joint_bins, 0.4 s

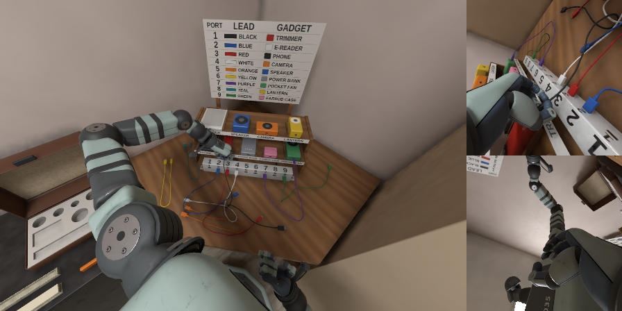R joints -5 29 129 110 23 -65 29, 230 8 1011, 13 1 99, -20 98 1, 14, tips 15 21 91, 14 58 92, 6 36 62, -9 34 55. L joints 107 85 62 101 45 -19 -136, 445 382 896, 19 8 -98, -43 90 -1, 0, tips 16 -32 91, 15 -46 92, 5 -36 59, -8 -34 52. Torso joints 739. Base. Head 40 49. Camera 111 52 1469, 50 42 -76, 64 -77 0

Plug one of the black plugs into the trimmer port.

128 128 128 128 128 128 128 44 128 128 128 128 128 128 128 128 128 128 128 128 130 129 129 129 130 128 129 0 127 129 128 128 128 128 128 128 128 128 128 129 128 128 128 128 128 128
